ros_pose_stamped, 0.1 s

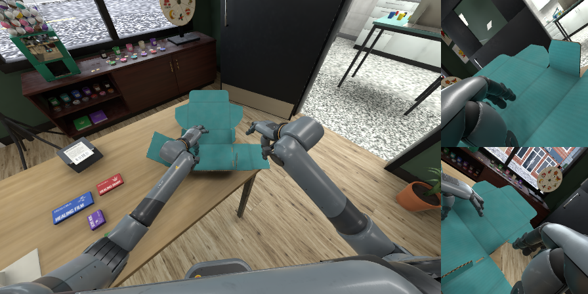R 513 -186 176, 16 5 -99, 95 28 17, 96, tips 17 -13 122, 29 104 124, 6 107 124, -18 107 121. L 660 37 42, 40 -21 -89, -80 40 -45, 96, tips 16 12 122, 29 -106 123, 6 -107 124, -18 -107 121. Base. Head -6 50. Camera 125 -7 642, 63 -6 -77, -10 -100 0
right_pose: {position: {x: 0.5127, y: -0.1856, z: 0.1757}, orientation: {x: 0.597, y: 0.797, z: 0.069, w: 0.051}}
right_gripper: {position: 0.0960}
right_thumb: {thumb_x: 0.0169, thumb_y: -0.0130, thumb_z: 0.1218}
right_index: {index_x: 0.0289, index_y: 0.1043, index_z: 0.1241}
right_middle: {middle_x: 0.0056, middle_y: 0.1071, middle_z: 0.1244}
right_ring: {ring_x: -0.0180, ring_y: 0.1069, ring_z: 0.1215}
left_pose: {position: {x: 0.6603, y: 0.0366, z: 0.0418}, orientation: {x: -0.508, y: 0.829, z: -0.200, w: 0.119}}
left_gripper: {position: 0.0960}
left_thumb: {thumb_x: 0.0161, thumb_y: 0.0122, thumb_z: 0.1216}
left_index: {index_x: 0.0291, index_y: -0.1063, index_z: 0.1230}
left_middle: {middle_x: 0.0056, middle_y: -0.1069, middle_z: 0.1243}
left_ring: {ring_x: -0.0180, ring_y: -0.1073, ring_z: 0.1211}
base: {forward: 0.0000, left: 0.0000, turn_left: 0.000}
head: {pan: -0.098, tilt: 0.880}

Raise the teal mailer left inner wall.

right_pose: {position: {x: 0.5134, y: -0.1858, z: 0.1750}, orientation: {x: 0.598, y: 0.797, z: 0.068, w: 0.050}}
right_thumb: {thumb_x: 0.0172, thumb_y: -0.0136, thumb_z: 0.1213}
right_index: {index_x: 0.0290, index_y: 0.1049, index_z: 0.1236}
right_middle: {middle_x: 0.0056, middle_y: 0.1074, middle_z: 0.1245}
left_pose: {position: {x: 0.6606, y: 0.0385, z: 0.0361}, orientation: {x: -0.510, y: 0.827, z: -0.204, w: 0.120}}
left_thumb: {thumb_x: 0.0189, thumb_y: 0.0135, thumb_z: 0.1207}
left_middle: {middle_x: 0.0056, middle_y: -0.1068, middle_z: 0.1243}
left_ring: {ring_x: -0.0184, ring_y: -0.1072, ring_z: 0.1212}
